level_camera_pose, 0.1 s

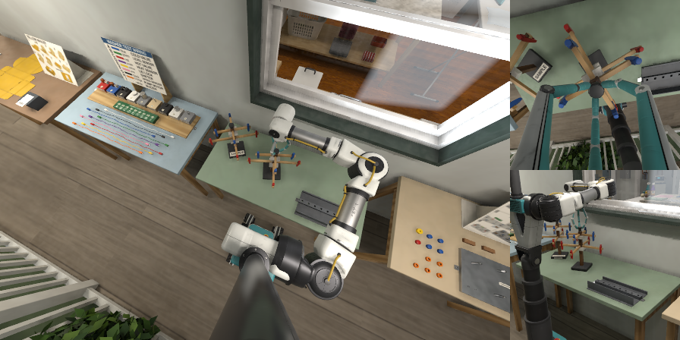R 120 859 477, 0 100 0, 43 0 -90, 27, tips 0 -17 199, 18 10 199, -19 12 199. Base. Camera 1180, 0 92 38, 100 0 0
R530715369500600500543500410027t500500500i500500500m500500500 B500500500

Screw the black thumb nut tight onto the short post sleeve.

R530715369500600499514499401013t500510497i485493495m515491495
